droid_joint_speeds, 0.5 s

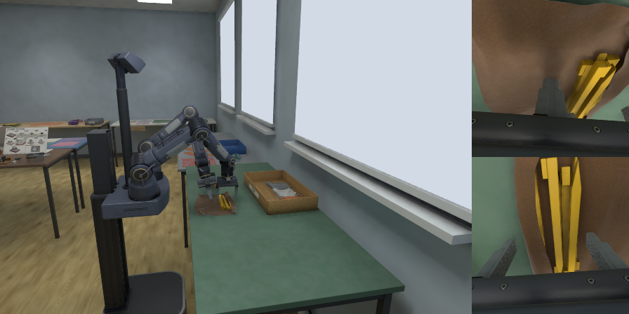R joints -5 57 14 89 -38 45 -48, 507 -51 50, 0 10 -100, -100 0 0, 96. L joints -10 52 1 118 -67 -3 -16, 418 11 25, 18 -43 -88, 98 1 19, 0. Torso joints 595. Base. Camera 260 -1587 688, 19 95 -25, 98 -19 0

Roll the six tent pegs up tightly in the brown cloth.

[0.00, 0.06, -0.02, -0.01, -0.02, -0.05, 0.02, 0.13, -0.12, 0.02, -0.14, 0.00, -0.01, -0.09, 0.06, 1.00, 0.002, 0.000, 0.000, 0.000]
